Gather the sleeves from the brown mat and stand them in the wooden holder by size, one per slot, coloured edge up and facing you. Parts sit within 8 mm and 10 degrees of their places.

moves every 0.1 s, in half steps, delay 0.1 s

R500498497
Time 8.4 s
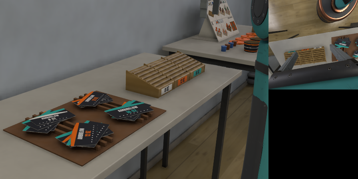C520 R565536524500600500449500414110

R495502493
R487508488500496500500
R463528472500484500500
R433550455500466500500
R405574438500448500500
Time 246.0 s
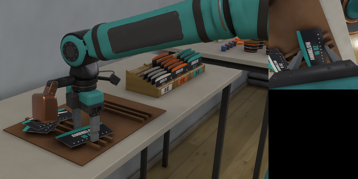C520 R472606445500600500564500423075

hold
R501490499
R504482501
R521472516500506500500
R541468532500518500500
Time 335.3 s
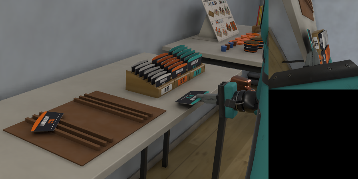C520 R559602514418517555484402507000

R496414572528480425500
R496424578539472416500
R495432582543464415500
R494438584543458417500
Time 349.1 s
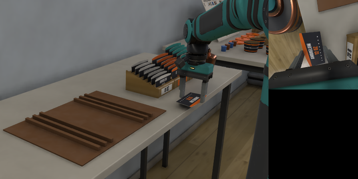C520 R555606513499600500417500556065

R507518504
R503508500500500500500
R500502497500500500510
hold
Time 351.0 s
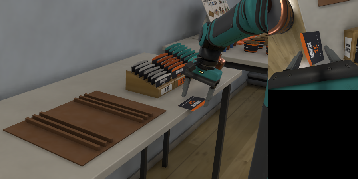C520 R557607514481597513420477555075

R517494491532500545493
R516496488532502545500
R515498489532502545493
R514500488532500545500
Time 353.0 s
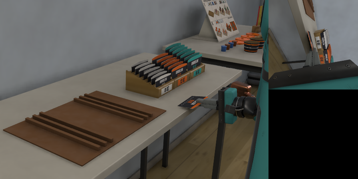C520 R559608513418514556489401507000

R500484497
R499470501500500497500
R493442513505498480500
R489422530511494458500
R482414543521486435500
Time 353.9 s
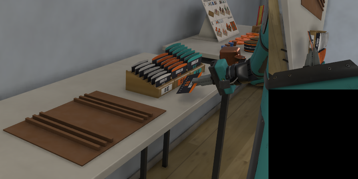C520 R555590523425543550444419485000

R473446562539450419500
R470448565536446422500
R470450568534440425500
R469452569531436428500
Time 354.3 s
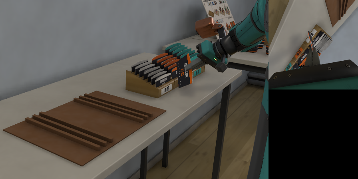C520 R551583532436563543424453455000

R466456572527432429500
R465458574523428434500
R464460575518424436500
R464462575514422440500
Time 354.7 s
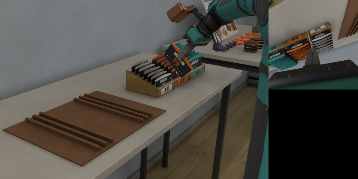C520 R545575546454583531442498419000

R462466574509420443500
R462470571505416445500
R463472570499414448500
R465476568496412451500
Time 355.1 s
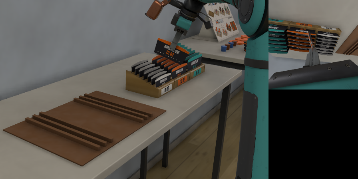C520 R539570557470593520481515403000

R466480567492410455500
R466484564491408462500
R469486561490406469500
R471490561493404478500
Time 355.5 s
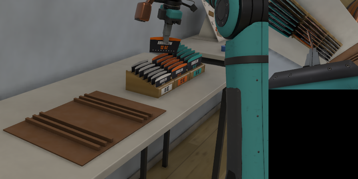C520 R533567569490599507536510407000

R474496561495408485500
R481506548497432492500
R487514532498460496500
R495512514
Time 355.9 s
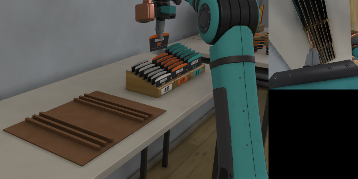C520 R529567580499600500578501437000

hold
hold
hold
hold
R500516497
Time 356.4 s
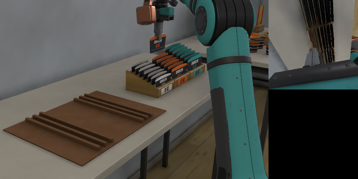C520 R528569582500600500582500443000

R500536497
R500550497
R500550497
R501544496
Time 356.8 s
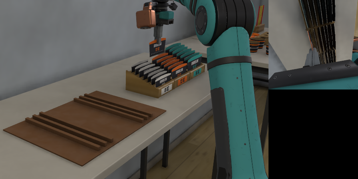C520 R528574582500600500582500443000

R501540496
R500538497
R500538497
R500530497
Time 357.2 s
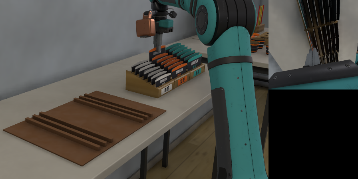C520 R528581582500600500582500443000

R500520497
hold
R501500499500498500510
hold
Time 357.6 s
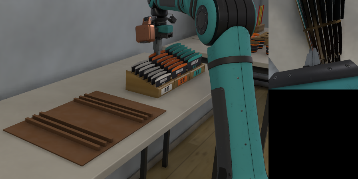C520 R528586582500600500582500443000

hold
hold
hold
hold
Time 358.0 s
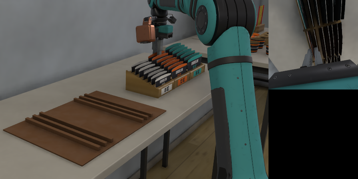C520 R528586582500600500583500444010

R501482496
R501462496
R509416490
R522376482
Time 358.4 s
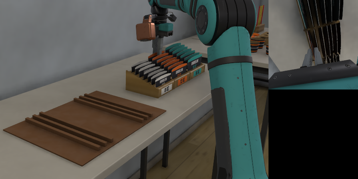C520 R528581581500600500583500444010

R549352464
R573354447500500500540
R577386446500500500540
R563422455500500500540
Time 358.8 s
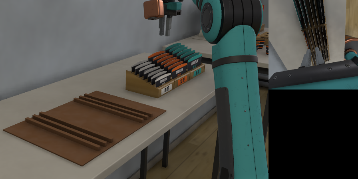C520 R536560576500600500583500444027

R536462473500500500540
R518484486499502499540
R505494494501502499539
hold
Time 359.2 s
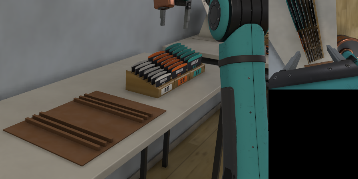C520 R542554572500600500582500443100

R500496497500500500500
hold
hold
hold
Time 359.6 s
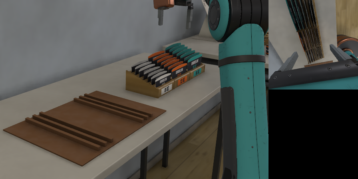C520 R542553572500600500582500443110

R501498496
hold
hold
hold
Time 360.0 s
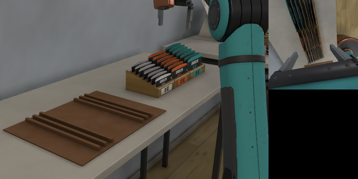C520 R542554572500600500582500443110

hold
hold
hold
hold
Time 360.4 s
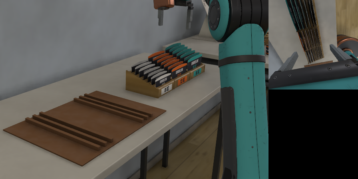C520 R542554572500600500582500443110

done
